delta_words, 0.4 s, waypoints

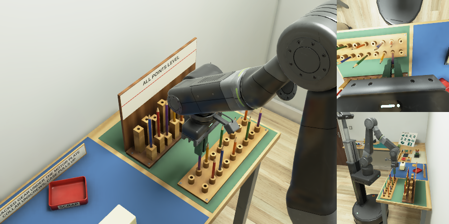R 80 782 672, 0 100 -1, -63 0 -78, 6. Base. Camera 890, 0 69 72, 100 1 0

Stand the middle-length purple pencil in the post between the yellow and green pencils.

R up 77 away 8 close 6 B500500500
